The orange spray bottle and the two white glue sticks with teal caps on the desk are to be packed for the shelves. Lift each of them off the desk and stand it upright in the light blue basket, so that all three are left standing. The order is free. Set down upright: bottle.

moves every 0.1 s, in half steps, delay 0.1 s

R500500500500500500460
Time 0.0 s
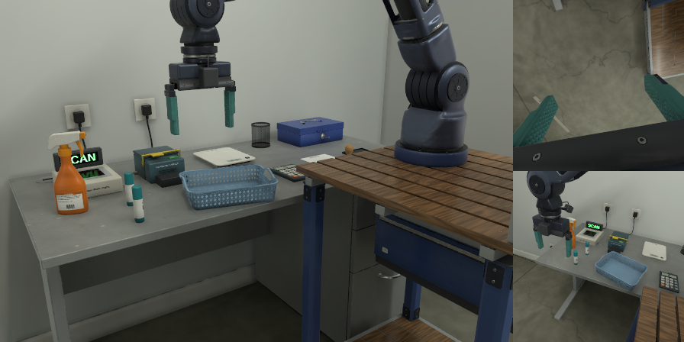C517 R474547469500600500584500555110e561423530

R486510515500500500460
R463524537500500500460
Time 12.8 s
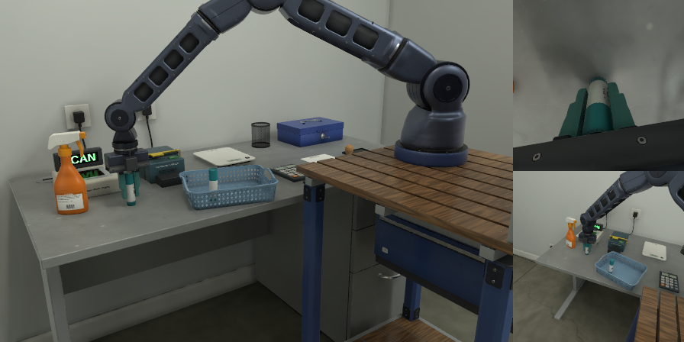C517 R409611548500600500584500555024e506473559

hold
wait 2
R500464500
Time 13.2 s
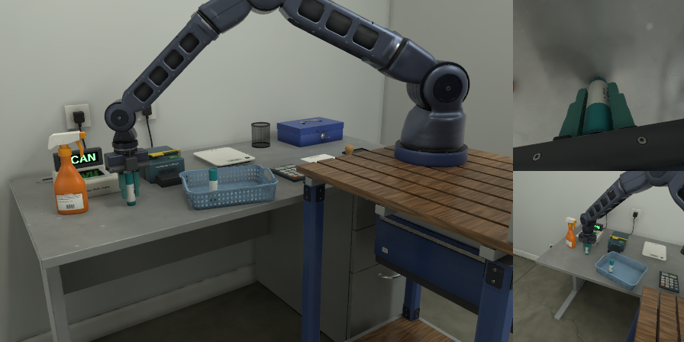C517 R409611548500600500584500555024e506473559

R500428500
R506394500500498500500
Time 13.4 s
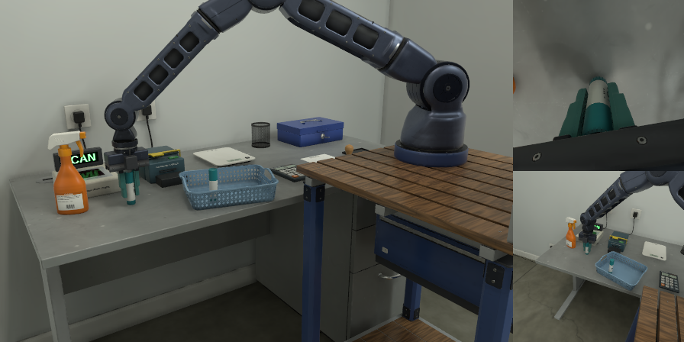C517 R409608548500600500584500555024e506473559

R515388505500494500500
R540394516500488500500
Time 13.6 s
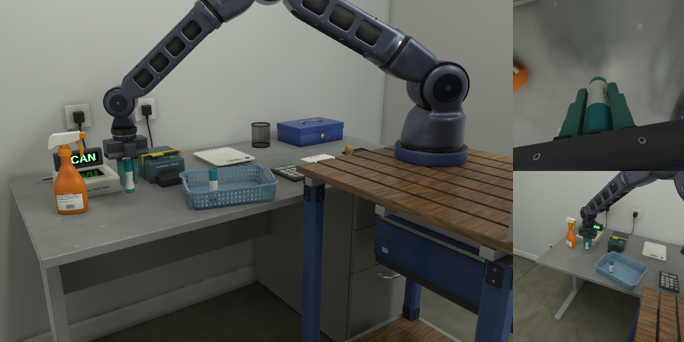C517 R410599548500600500583500555024e509468559

R565408526500484500500
R588436535499480498500
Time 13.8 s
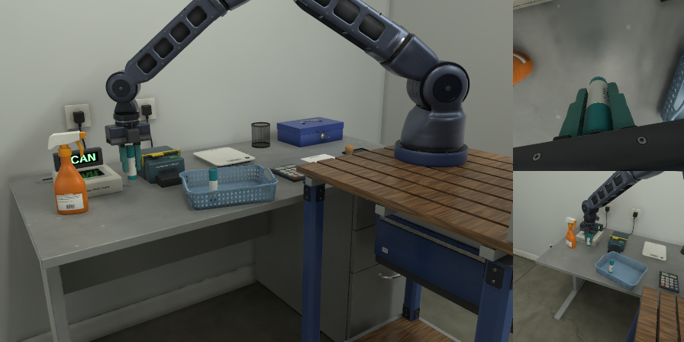C517 R415588550499600500580500560024e517457562

R603462540499478498500
R612482544500478497500
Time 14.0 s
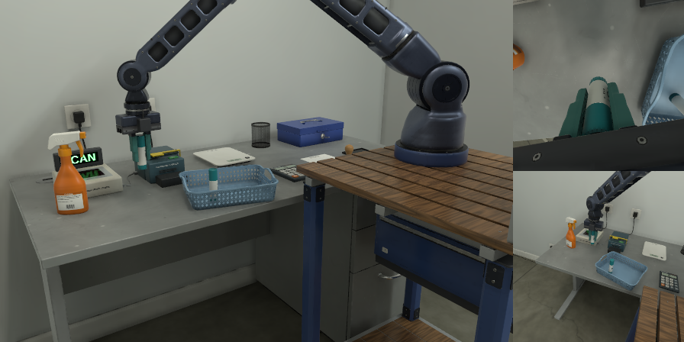C517 R423584554500600500576500565024e522449565

R614490547502478499500
R616492546500478500500
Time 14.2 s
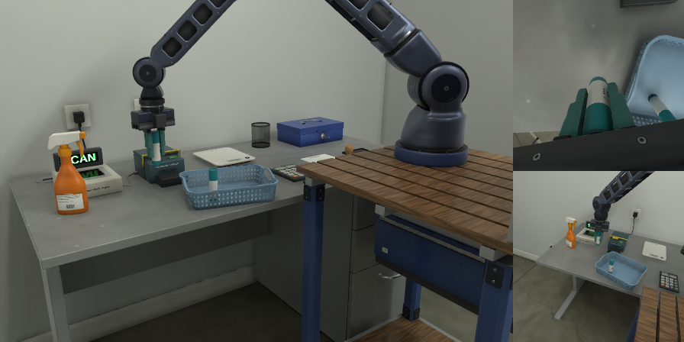C517 R433583558500600500572500570024e528443567

R617494547500478500500
R616496546499478498500
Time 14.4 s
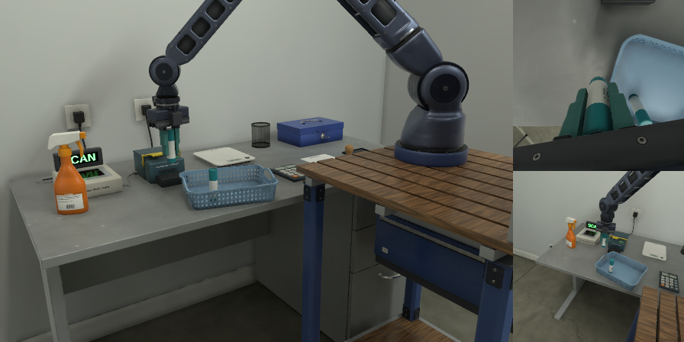C517 R440583561499600500568500573024e531440569

R612502544500482497500
R595510537500488497500
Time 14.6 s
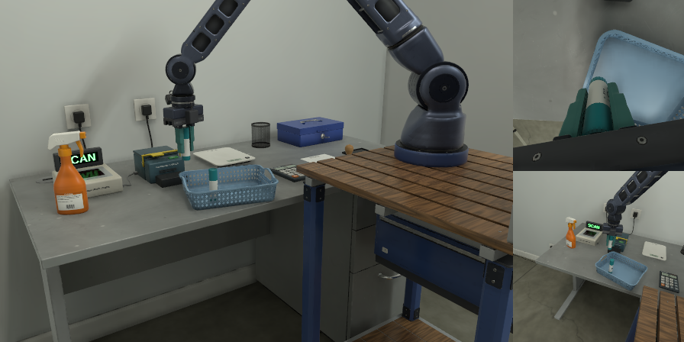C517 R453583566500600500562500578024e539433573

R576516530500494500500
R548514519
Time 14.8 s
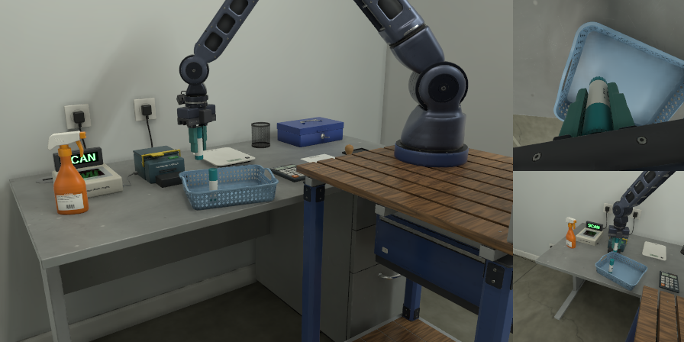C517 R459583568500600500561500580024e541432574

R523506509500498500500
hold
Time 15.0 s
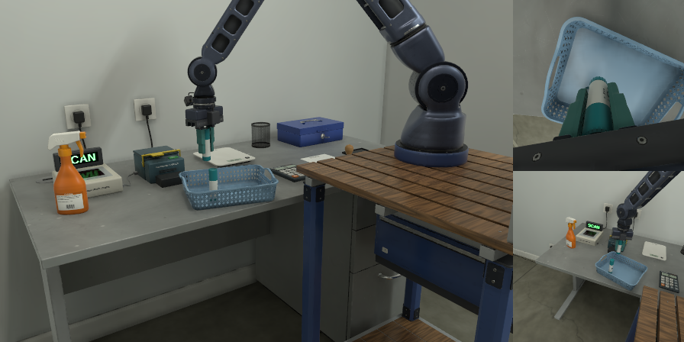C517 R463585570500600500560500580024e543430575

hold
hold
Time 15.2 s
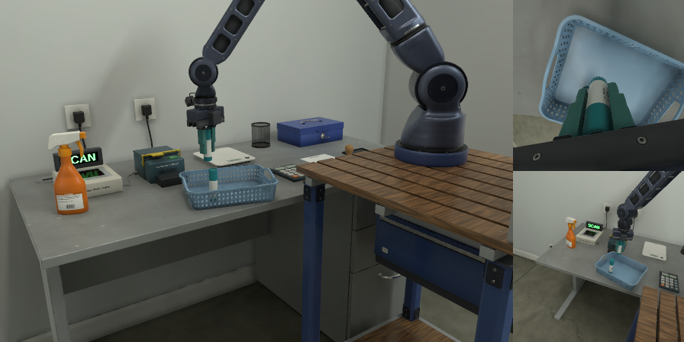C517 R463585570500600500560500580024e543430575

R500528500
R500558500
R501586502
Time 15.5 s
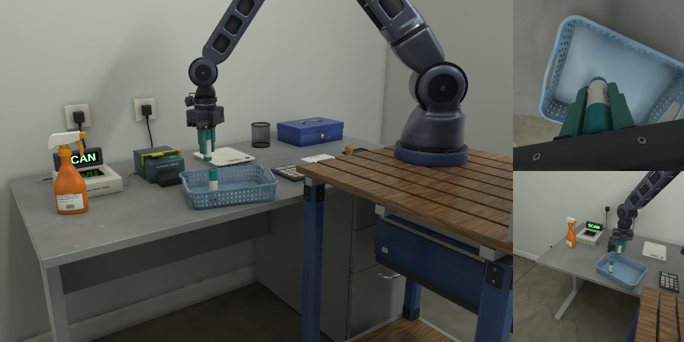C517 R463585570500600500560500580024e543430575

R500592500
R500588500
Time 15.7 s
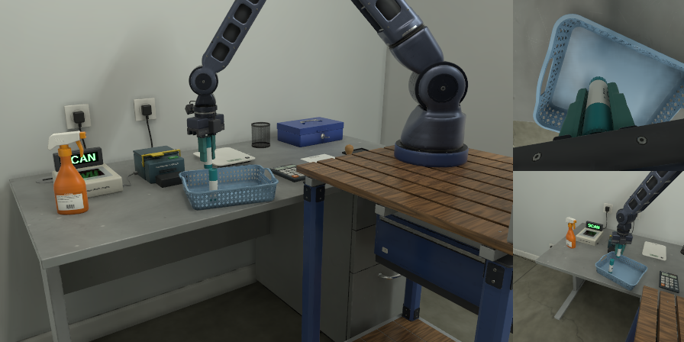C517 R463593570500600500560500580024e538434576

R500578500
R500562500
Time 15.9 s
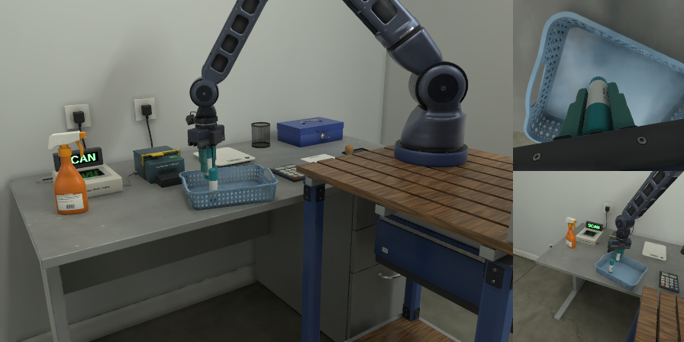C517 R463602570500600500560500580024e531440576

R500546500e473530505
R500530500
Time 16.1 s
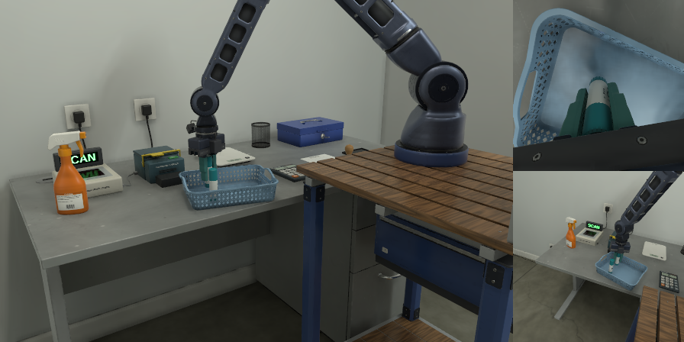C517 R463608570500600500560500580024e528443576

R501516502
hold
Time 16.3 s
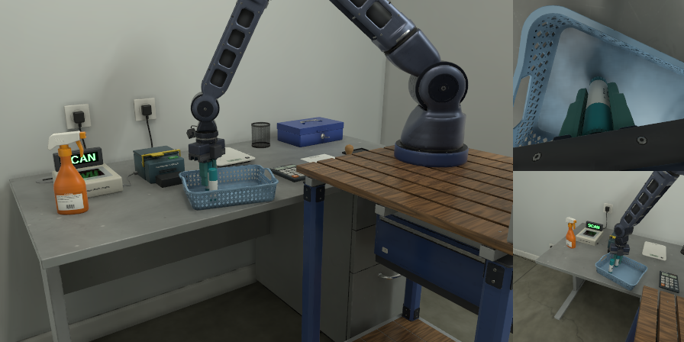C517 R463610570500600500560500580024e528444576

R500502500
hold
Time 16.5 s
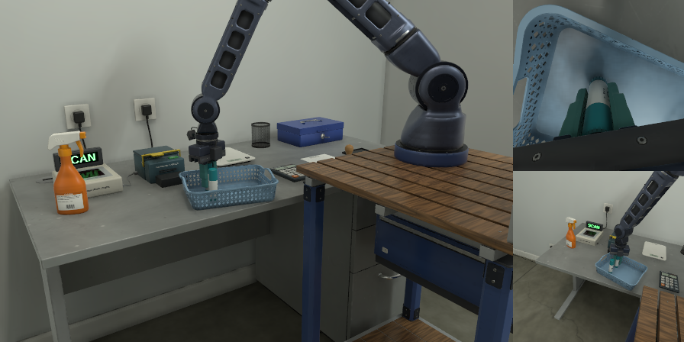C517 R463611570500600500560500580024e527444576

hold
R500500500500500500536
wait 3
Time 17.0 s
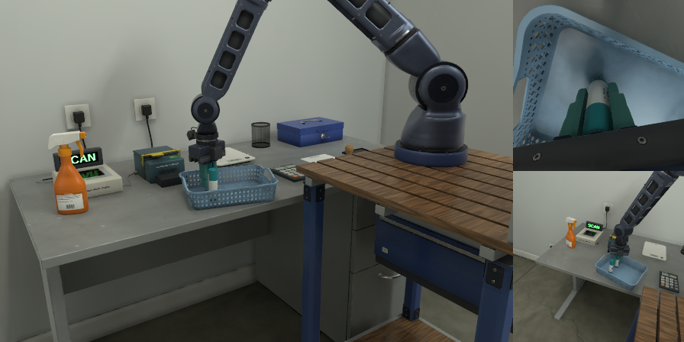C517 R463611570500600500560500580024e527444576

hold
hold
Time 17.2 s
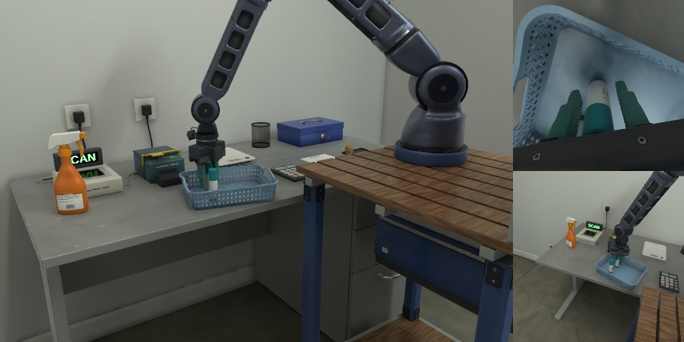C517 R463611570500600500560500580054e527444576

R500500500
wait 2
R500460500
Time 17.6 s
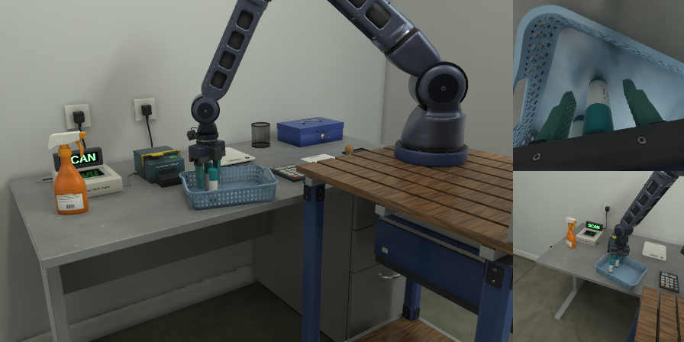C517 R463611570500600500560500580060e527445576

R500420500
R500382500
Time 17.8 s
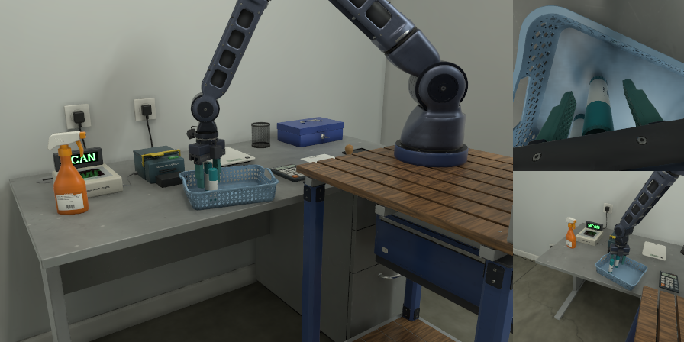C517 R463608570500600500560500580060e528444576

R500372500
R500366500500496500500
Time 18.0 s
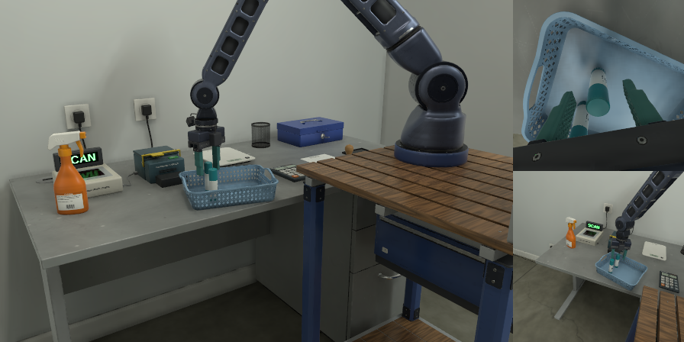C517 R463597570500600500560500580060e534438576

R500366500501492502500
R497366500503486503500
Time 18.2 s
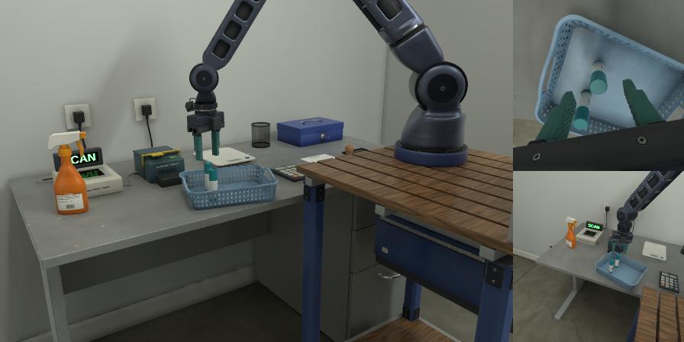C517 R463586570499600500559500581060e541432576

R493366498503478503500
R477372491503474503500
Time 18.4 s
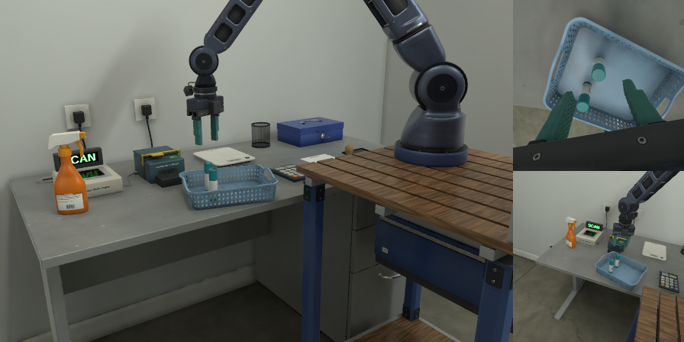C517 R463574570498600501555500583060e548426576

R454384484504470505500
R423414471504470505500
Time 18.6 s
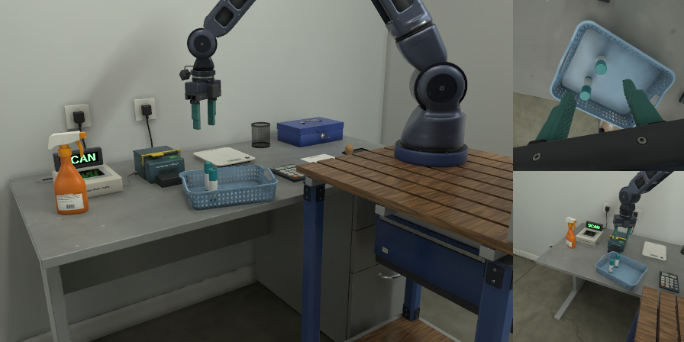C517 R459561569497600502546500589060e557421576

R398444464502470506500
R381474457502470506500
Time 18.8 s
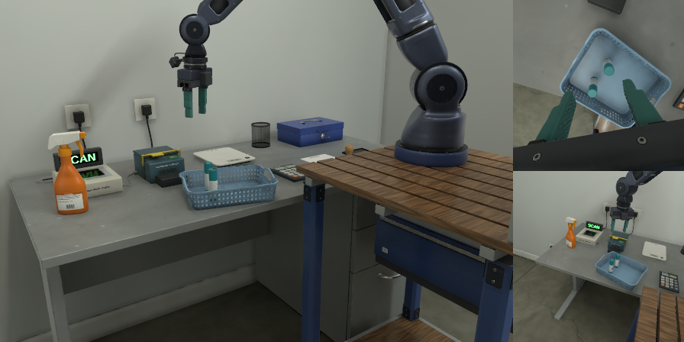C517 R454555567495600502540500592060e557421575

R375490452501468507500
R373498451502468506500
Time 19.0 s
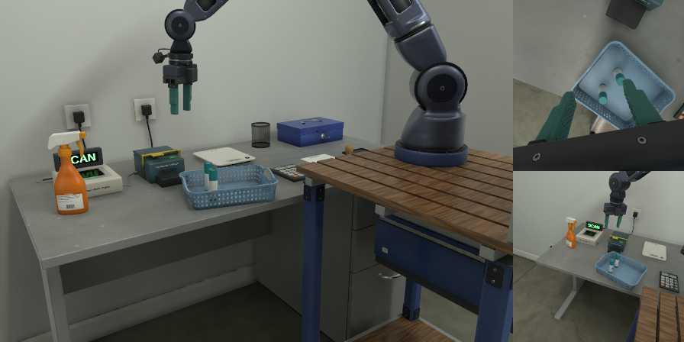C517 R441553562493600502529500596060e549426575

R372500452501468507500
R372500452501470507500
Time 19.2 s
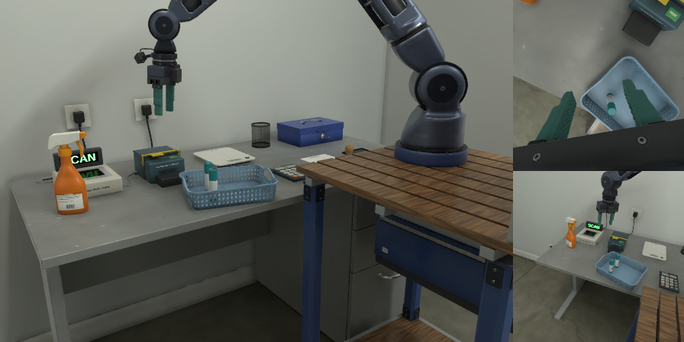C517 R433553559492600502522500598060e545429575

R373500454501470507500
R372500452501470507500
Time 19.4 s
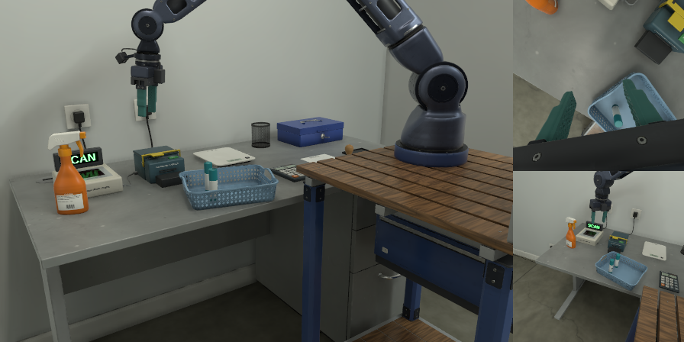C517 R421553555490599501513500599060e538434574

R373500451499470508500
R372500452499470508500
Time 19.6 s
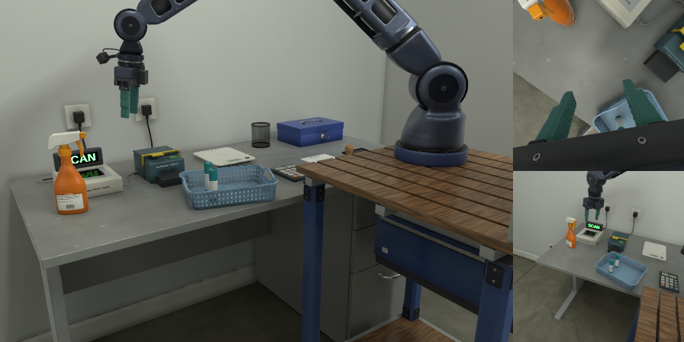C517 R410553550488599501504500600060e531441573

R372500452499470508500
R373502451499474508500
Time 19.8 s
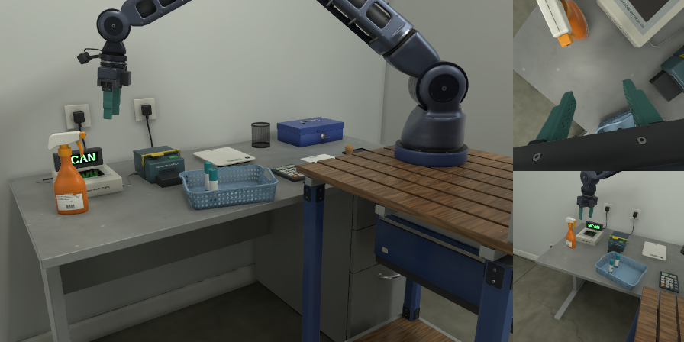C517 R397553545486599499493500600060e520452572

R376502454500478506500
R391502459
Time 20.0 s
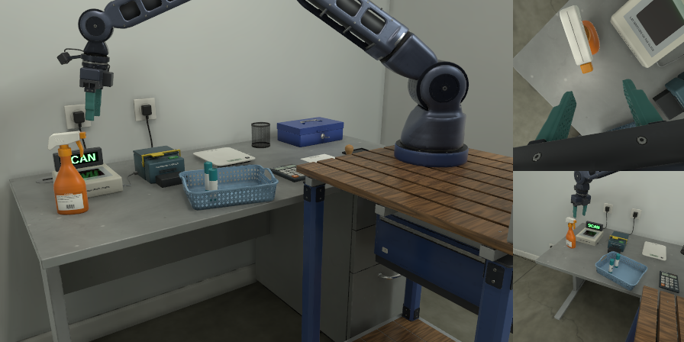C517 R388553542484599498487500599060e517457570

R410500466500492503500
R445500479
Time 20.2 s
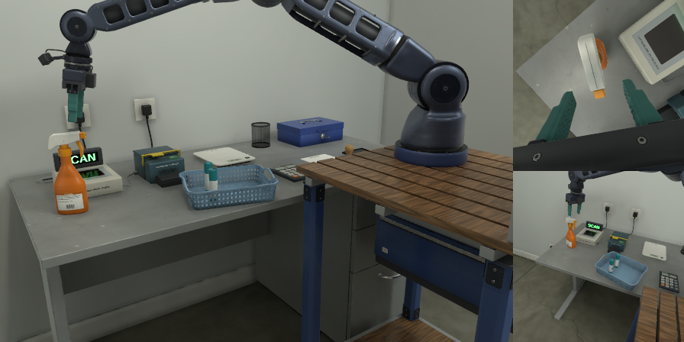C517 R379553538484599497483500599060e510467567

hold
hold
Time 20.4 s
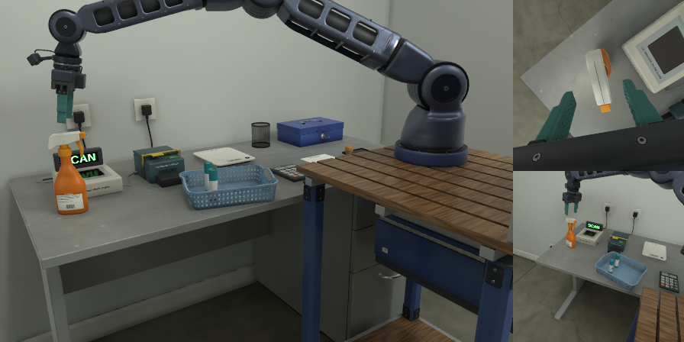C517 R374553536483599497482500598060e505474564

hold
hold
R496526501
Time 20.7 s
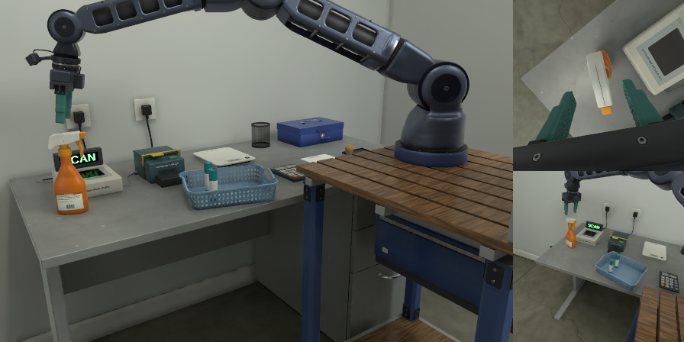C517 R374553536483598497482500598060e505475564

R491554502
R487574503
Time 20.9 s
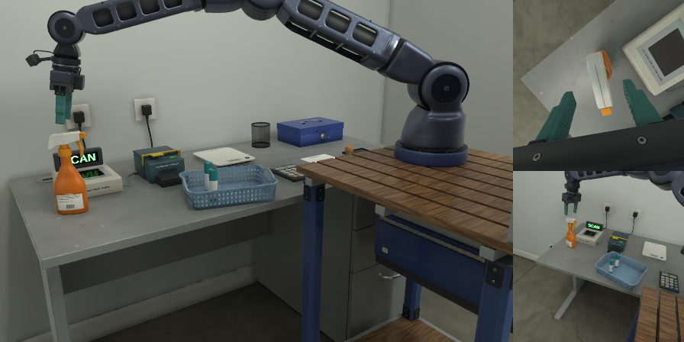C517 R374555536483598497482500598060e505476564

R489572502
R490560501
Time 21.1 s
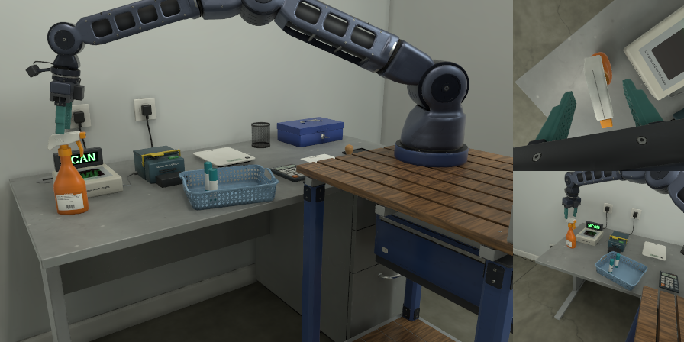C517 R372562537483598497482500598060e503479564

R492548499
R494526500
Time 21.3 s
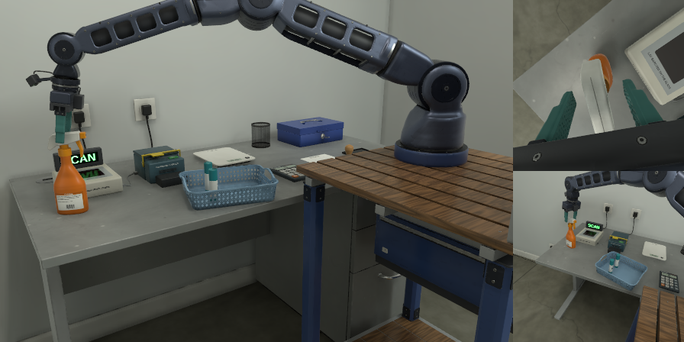C517 R372567537483598497482500598060e502482564

hold
hold
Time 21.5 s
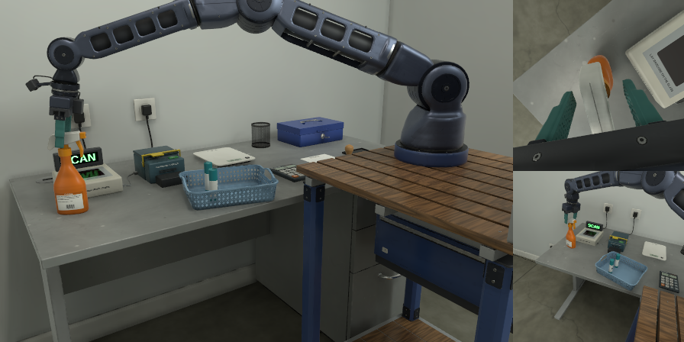C517 R371570537483598497482500598060e501484564

hold
R500500500500500500460
R500500500500500500460
R500500500500500500460
